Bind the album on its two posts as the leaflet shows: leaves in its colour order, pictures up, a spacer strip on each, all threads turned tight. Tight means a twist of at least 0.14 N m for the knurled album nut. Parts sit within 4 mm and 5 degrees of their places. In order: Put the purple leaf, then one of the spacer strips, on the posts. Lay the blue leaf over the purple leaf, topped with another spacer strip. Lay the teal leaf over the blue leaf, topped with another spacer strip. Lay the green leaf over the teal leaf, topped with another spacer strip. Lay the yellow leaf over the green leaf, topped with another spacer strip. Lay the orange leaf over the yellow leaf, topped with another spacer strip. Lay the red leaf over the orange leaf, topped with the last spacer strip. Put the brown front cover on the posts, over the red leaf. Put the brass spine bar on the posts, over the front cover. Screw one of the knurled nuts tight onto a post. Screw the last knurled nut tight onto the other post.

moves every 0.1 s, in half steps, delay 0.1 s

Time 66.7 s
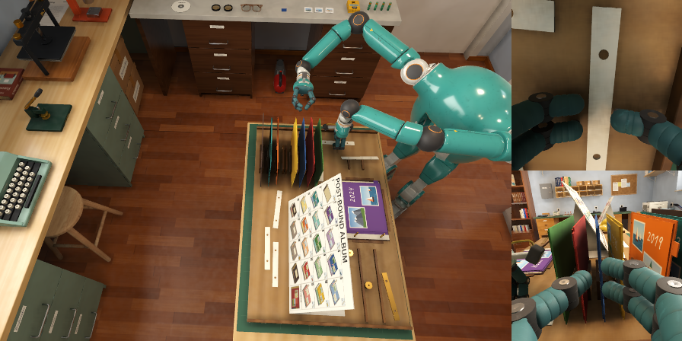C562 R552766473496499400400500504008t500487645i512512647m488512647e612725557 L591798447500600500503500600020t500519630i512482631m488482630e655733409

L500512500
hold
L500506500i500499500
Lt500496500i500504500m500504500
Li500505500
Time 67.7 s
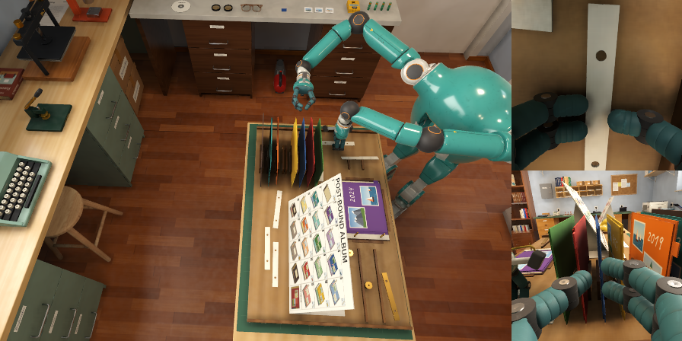C562 R553766473496499400400500504008t500487645i512512647m488512647e612725557 L591799447499600500503500600015t500517629i512485630m488485630e654733409

hold
Lt500497499m500502500
L501498501
L501490501
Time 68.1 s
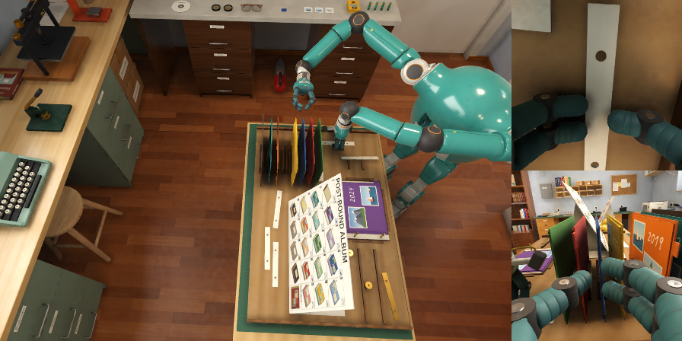C562 R553766473496499400400500504008t500487645i512512647m488512647e612725557 L591799447500600500503500600014t500517629i512485630m488485630e654733409

L500482500
L500476500
L500470500
L500466500
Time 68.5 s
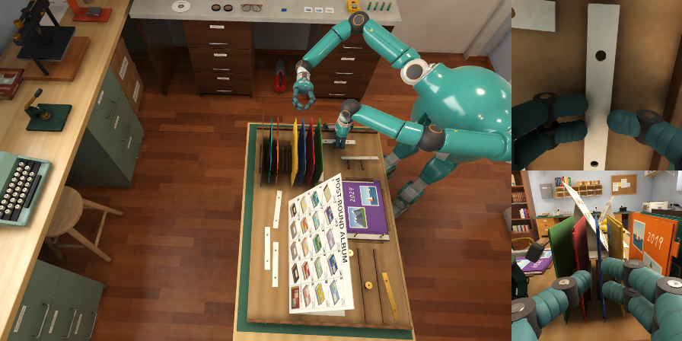C562 R552766473496499400400500504008t500487645i512512647m488512647e612725557 L591795447500600500503500600014t500517629i512485630m488485630e655731409

L499478499
L500492500
hold
hold
R498520482 L501492499
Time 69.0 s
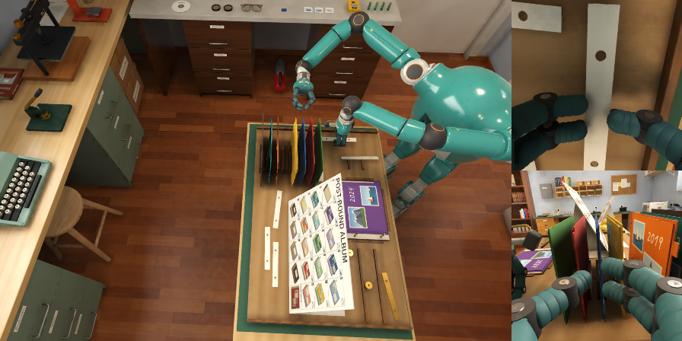C562 R552766473496499400400500504008t500487645i512512647m488512647e612725557 L591792447500600500503500600014t500517629i512485630m488485630e655729409

R494540462 L500480497500498500500
R491556445 L503474491500492500500
R491560442e469544471 L505472486500486500500
R495546449e474534473 L508476477500478500500
